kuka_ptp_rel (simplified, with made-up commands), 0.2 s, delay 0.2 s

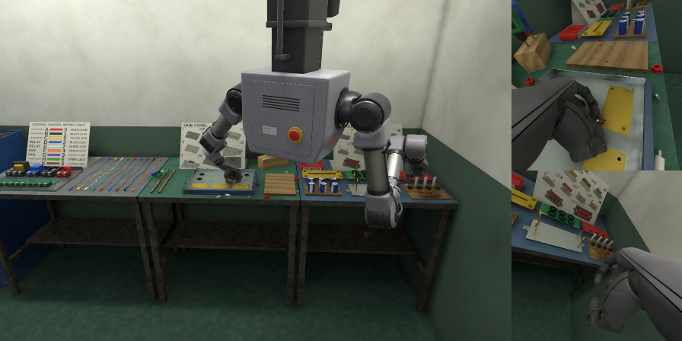R joints 2 12 124 9 -89 7, 461 -310 1007, 0 0 -100, 100 0 0, 11, tips 15 28 108, 22 65 109, 5 43 74, -11 40 66, -27 38 59. L joints 13 44 47 84 -72 -56, 372 547 806, -25 -32 -91, -92 38 12, 6, tips 16 -31 109, 22 -62 110, 5 -44 74, -11 -40 66, -27 -37 60. Torso joints 552. Base. Camera -905 -463 1599, 76 51 -40, 56 -83 -1

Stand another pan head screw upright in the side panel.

R: PTP_REL {A1 -0.01, A2 -0.06, A3 0.01, A4 -0.04, A5 -0.01, A6 -0.02}
R: GRIP(10.7)
L: PTP_REL {A1 0.14, A2 -0.10, A3 -0.31, A4 -0.09, A5 0.02, A6 -0.21}
L: GRIP(6.1)
